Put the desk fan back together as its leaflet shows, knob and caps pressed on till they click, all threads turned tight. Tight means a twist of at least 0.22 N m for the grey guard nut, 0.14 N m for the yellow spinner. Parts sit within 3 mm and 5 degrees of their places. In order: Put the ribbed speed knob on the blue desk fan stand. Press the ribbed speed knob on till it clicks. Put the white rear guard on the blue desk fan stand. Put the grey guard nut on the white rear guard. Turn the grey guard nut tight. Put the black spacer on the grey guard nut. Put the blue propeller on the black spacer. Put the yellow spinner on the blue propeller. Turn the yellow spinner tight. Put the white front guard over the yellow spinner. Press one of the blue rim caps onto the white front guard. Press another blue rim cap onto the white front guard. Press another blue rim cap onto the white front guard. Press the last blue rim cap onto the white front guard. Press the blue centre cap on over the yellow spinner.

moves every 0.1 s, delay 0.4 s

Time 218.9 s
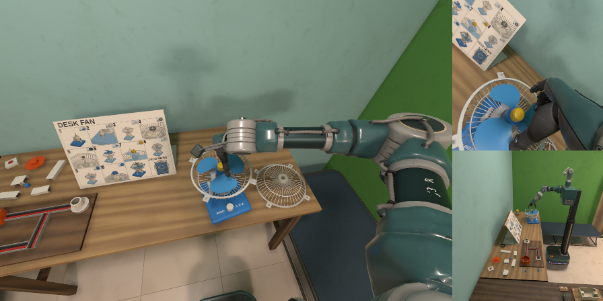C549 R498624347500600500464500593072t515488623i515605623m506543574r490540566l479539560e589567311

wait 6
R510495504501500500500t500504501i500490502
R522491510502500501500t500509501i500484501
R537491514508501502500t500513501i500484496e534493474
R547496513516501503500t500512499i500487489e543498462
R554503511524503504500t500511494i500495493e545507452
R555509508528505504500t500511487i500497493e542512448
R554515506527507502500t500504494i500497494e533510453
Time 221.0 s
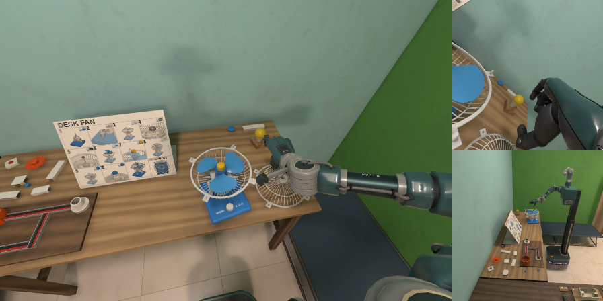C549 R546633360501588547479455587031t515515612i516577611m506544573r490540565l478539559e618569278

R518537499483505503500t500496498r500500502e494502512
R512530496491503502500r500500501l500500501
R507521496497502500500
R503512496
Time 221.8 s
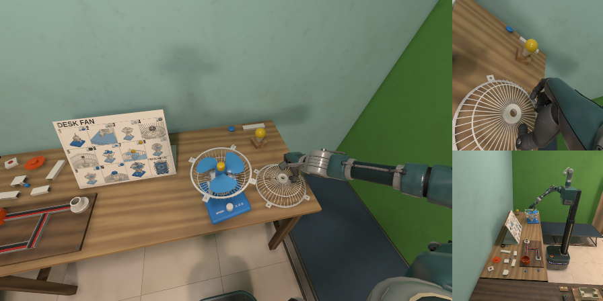C549 R566661359500600500494500600034t515513610i515580611m506544574r490540566l478539560e615569282

R493508499
R489517499
R490520499
R495515500
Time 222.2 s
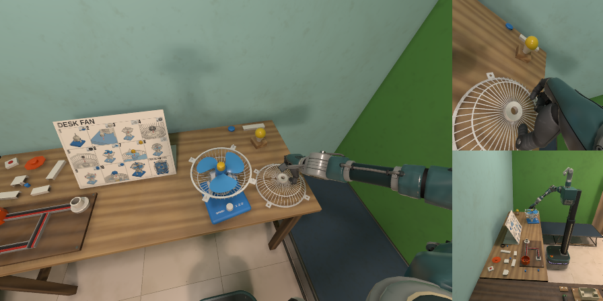C549 R566662359500600500494500600034t515513610i515580611m506544574r490540566l478539560e615569282

R499512499
R500512498
R499508499
hold
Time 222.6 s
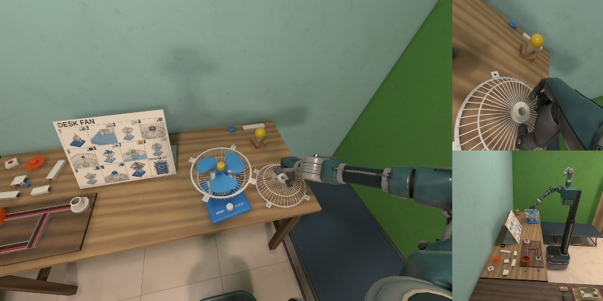C549 R563668360500600500494500600034t515513610i515580611m506544574r490540566l478539560e613573285

R499499499
hold
hold
R499500499i500499500
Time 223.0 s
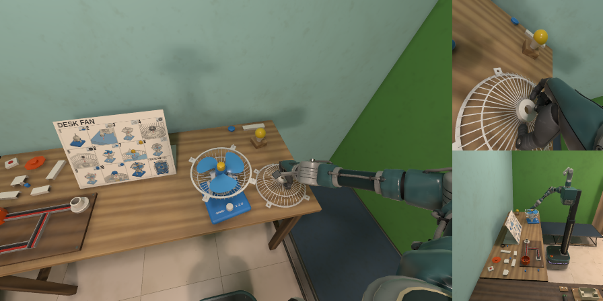C549 R563672360500600500494500600034t515513610i515580611m506544574r490540566l478539560e612575286

Rt500504500i500496499m500500499r500500499l501500499
R499501499t500502498i500498497m499500500r500500499l501500500
Rt500502500i500499500m500500499
Rt501505499i501496499m500500498r500500498l500500498
R499500499t501510498i501490497m501500497r500500497
Rt501512497i502489496m500500497r500500497l501500497
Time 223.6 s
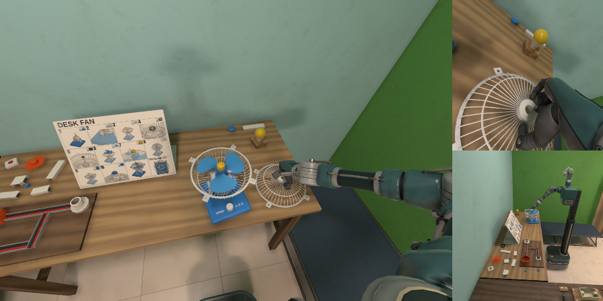C549 R563673360500600500494500600031t515515610i516578610m506544574r490540566l479539559e612575286

Rt501510495i502490495m500500497r500500497l501501497
Rt501512496i502489496m500500497r500500497
Rm500500497r500500497l500500498
Rm500500497r500500497l500500498
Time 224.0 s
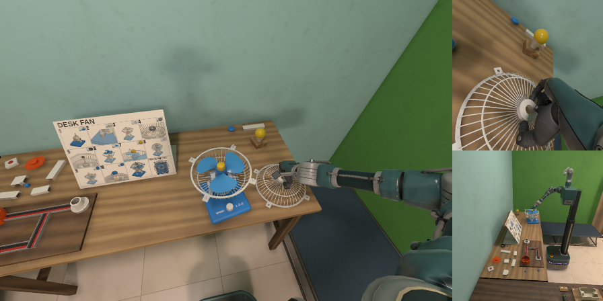C549 R563673360500600500494500600023t516521608i516573608m506544571r490540563l479539558e612576286

Rm500500497l500500498
Rm500500497r500501498l500501498
hold
Rm500501498r500501499l500501498
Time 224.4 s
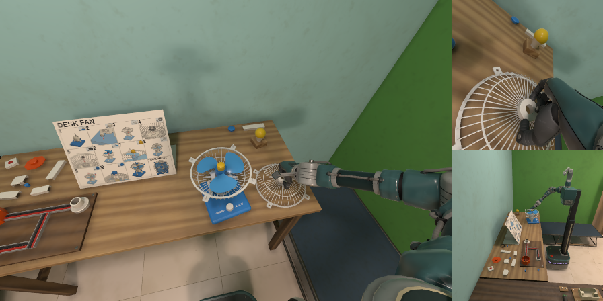C549 R563673360500600500494500600022t516522607i517572607m506544567r490540559l479540554e612576286

hold
R500498499r499501499l500501499
R507497499
R515496499
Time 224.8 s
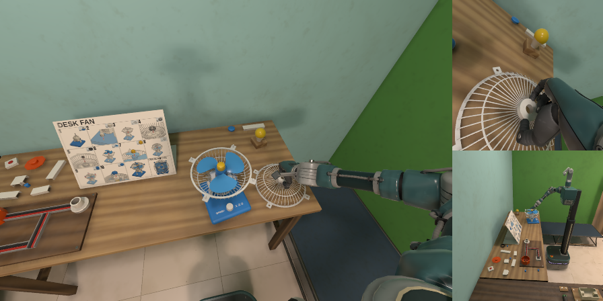C549 R563673360500600500494500600022t516522607i517572607m506545563r490541557l478541551e612576286

R527491501r500502499
R533484504
R530469510
R520455514500499500500e509476490
R505445514501498500500e507477492
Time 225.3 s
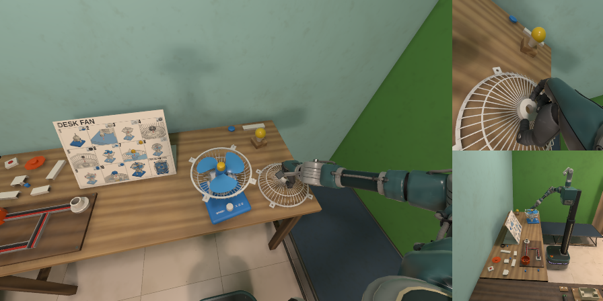C549 R569672360500600500494500600022t516522607i517572607m506545563r490542556l478542551e614574283

R495443511501498500500
R485444507500498500500
R478446505499497500500
R471448503
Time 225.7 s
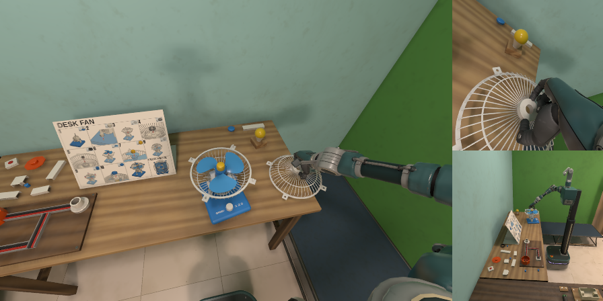C549 R578656365500600500493500600022t516522607i517572607m506545563r490543556l478542551e617565279

R467451501500497499500
R462453498500497499500
R459457496500497500500
R455461494500497500500
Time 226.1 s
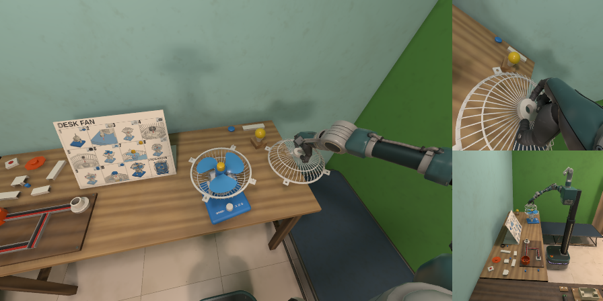C549 R568632368500600500489500599022t516522607i517572607m506545563r490543556l478542551e618561277

R452466493500497500500e489491522
R449471491500497500500
R446477489499497500500
R444486486499497500500e479495529
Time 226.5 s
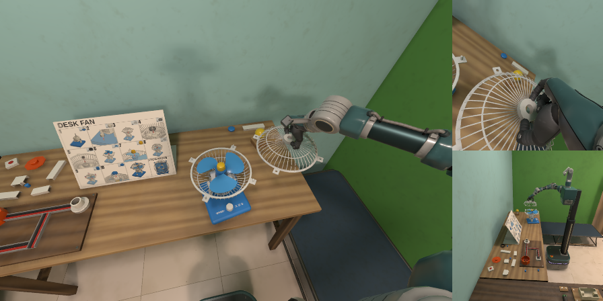C549 R554617366500600500485500599022t516522607i517572607m506545563r490543556l478542551e616559282

R443493485500497500500e475495531
R445504482500498500500e474499530
R447511481500498500500e473504529
R454518482499498500500e472506526
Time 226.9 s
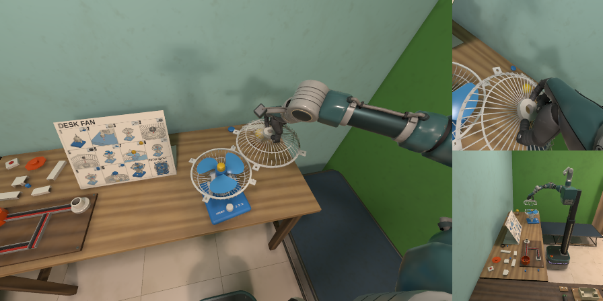C549 R531608362501600500481501598022t516522607i517572607m506545563r490543556l478542551e609556294

R462521484
R473519488t502511496
R482514491
R491507494
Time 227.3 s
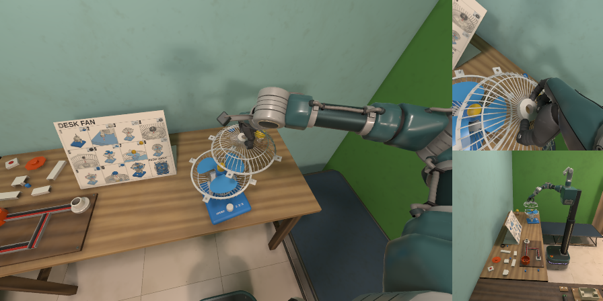C549 R513612356501600500478501598022t516522607i517572607m506545563r490543556l478542551e598557306

R496502497
hold
hold
hold
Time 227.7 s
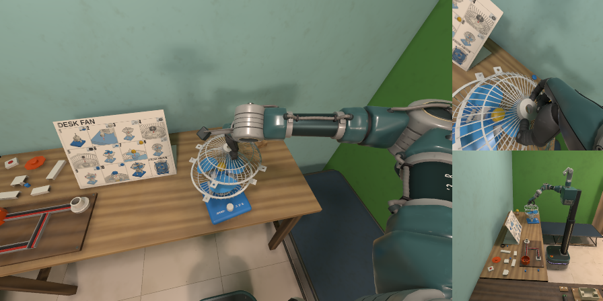C549 R505618352501600499478501598022t517521607i517572607m506545563r490543556l478542551e592559310

hold
R499500499
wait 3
R491504492500499501500
R483509486500498501500
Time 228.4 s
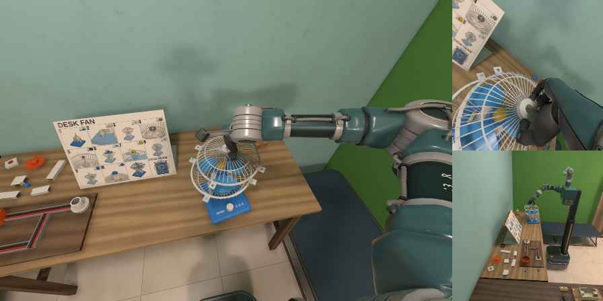C549 R505618352501600499478501597022t517521607i517572607m506545563r490543556l478542551e591559310

R482512485
R487510490500499500500
R494510494500499500500e496504502
R497509496e498502501
R498506498
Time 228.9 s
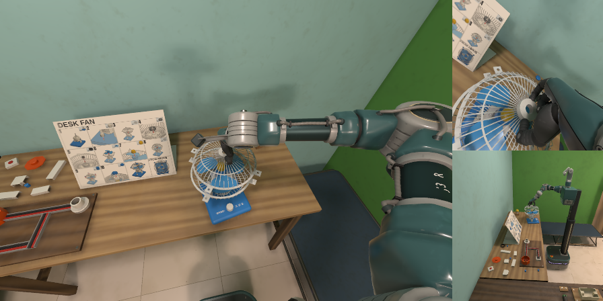C549 R500621349500600499476501597022t517521607i517572607m506545563r490543556l478542551e588561313

R498502498
hold
hold
hold
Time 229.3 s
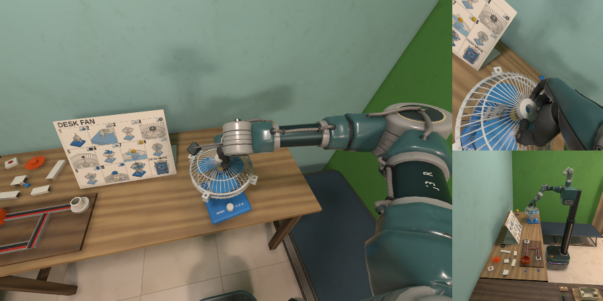C549 R498625347500600499475501597022t517521607i517572607m506545563r490543556l478542551e587563313

R500500499
R501501500
R501503501
R501504501
R500504500
R499504499
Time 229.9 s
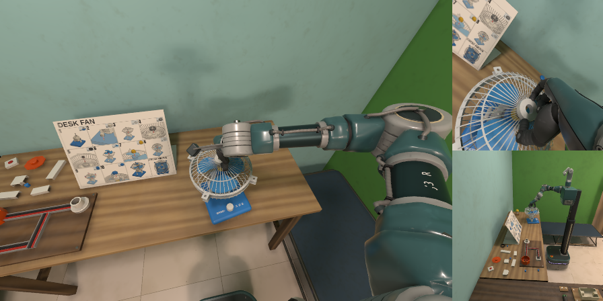C549 R498625347500600499475501597022t517521607i517572607m506545563r490543556l478542551e587563313

hold
hold
hold
R499501498
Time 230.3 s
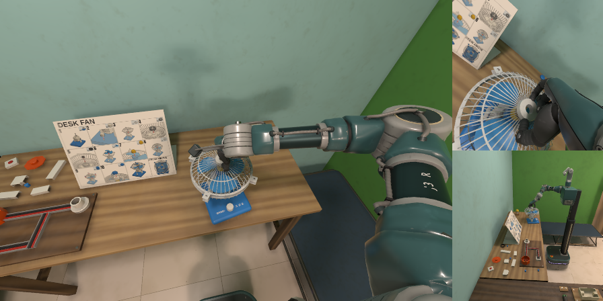C549 R499627348500600499475501597022t517521607i517572607m506545563r490543556l478542551e587564313

R500503499
R500505499
R499505499
R499503499
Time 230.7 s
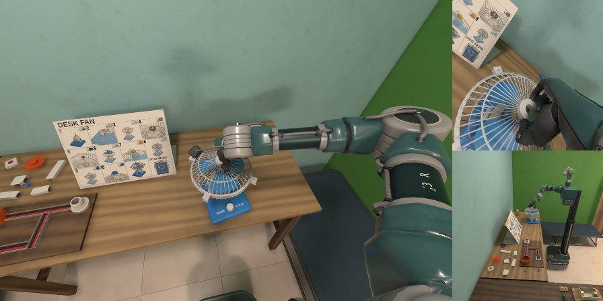C549 R499628348500600499475501597022t517521607i517572607m506545563r490543556l478542551e587564313

hold
hold
Rt500506498i501495499
R499499499t500501500i500499500
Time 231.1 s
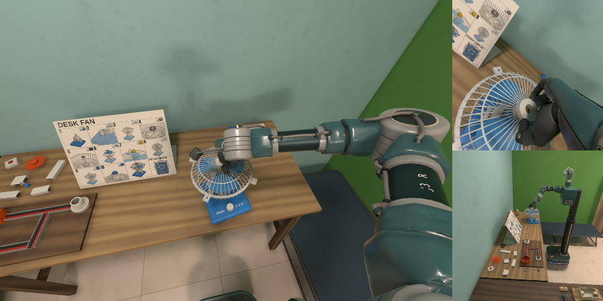C549 R499629348500600499475501597022t517521607i517572607m506545563r490543556l478542551e587565313

Rt500499500i500501500
Rt500498500i500502500
Rt500498500i500502500
Rt498497500i499503500
Rt499495501i499505501m500499504r500498503l501498502
Rt499496501m500499507r500499503l500499503
Rt500498501m500499507r500498506l501498506
R500499499i499501501m500500506r500500504l500499504
R500494499m500500504r500500502
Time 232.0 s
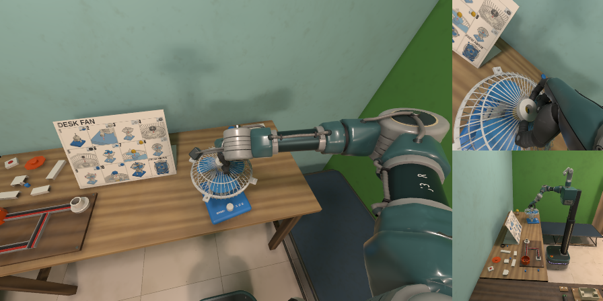C549 R499629348500600499475501597029t516516607i516577607m506544564r490543557l478542551e587565313

R499487499m500500503r500500502l500500502
R498479499
R499476498r500500502e504486499
R499483498r500500502l501500501
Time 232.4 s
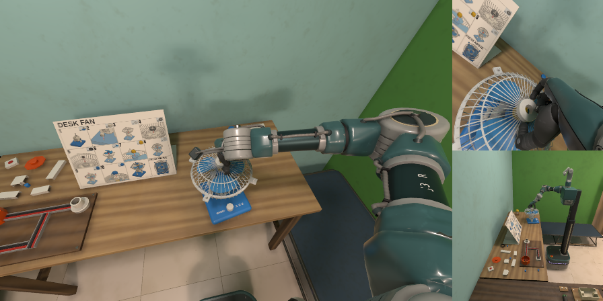C549 R499629348500600499475501597032t516514608i516579609m506543572r490541562l478540556e587565313

hold
Rr500499501l500500501
Rr500499501
hold
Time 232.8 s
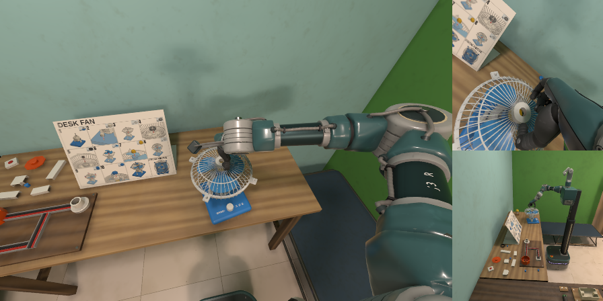C549 R499621348500600499475500597032t516514608i516579609m506543574r490541564l478540558e588561313

R499494498501498500500t501506498i501495499
R498485496501495500500t501510498
R496479495503488501500t500504499
R494481495506479502500t500503500i500495500
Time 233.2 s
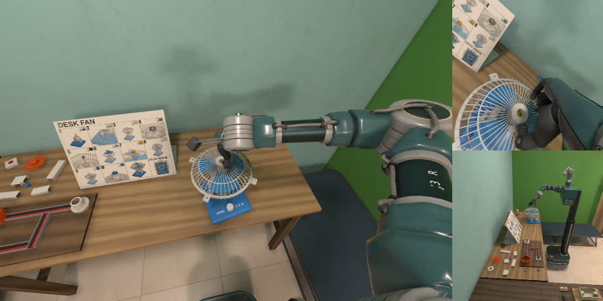C549 R499621348500600499475501597032t516515608i516579609m506543574r490540566l478540559e588561313

R493485494509472502500t500501500i500495500
R492488494511469502500
R491490494513469502500t500501500e518497486
R491492494514470502500t500499499i500499499e515497488
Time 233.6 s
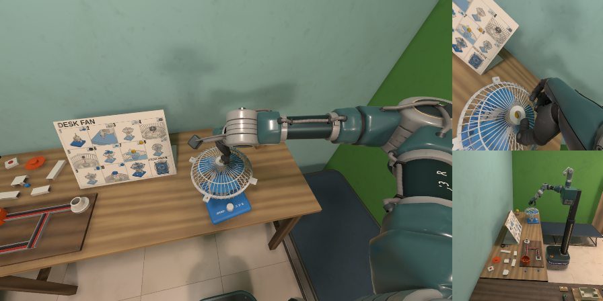C549 R498614347498600503460497591022t516521607i516574608m506543574r490540566l478540559e591558311

R490493494516470501500t500502499i501496499m500500499r500500499l501500499e514497489
R489494494517471500500t500500499i500499500m500501500r500500501l501500500
R485494493519474501500t500503499i500497499m500500499r500500499l500500499
R479494491520478503500t500501500i499502500m500500501r500500501l500500501
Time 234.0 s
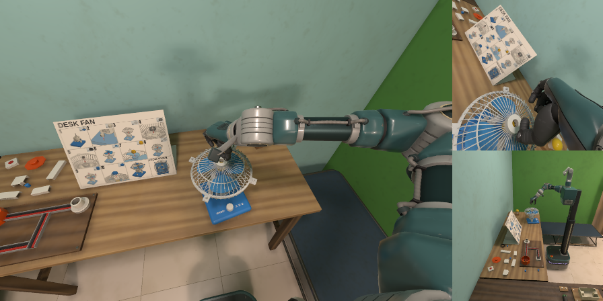C549 R494610346492598518426482564019t517523607i517570608m506543574r490540566l478540559e597557306

R468495488516484506500i500502500
R455496487507491508500
R449498487500496508500
R451500489498498506500e467520522
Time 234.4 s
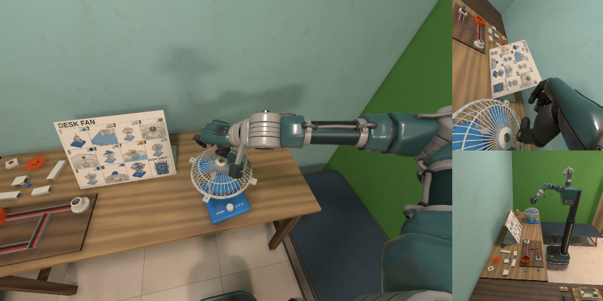C549 R488608344481590538409469527016t517525605i517567607m506543573r490540566l479540559e599558304

R461501490499499504500e472515517
R471501491e477509513
R483500493
R492500496
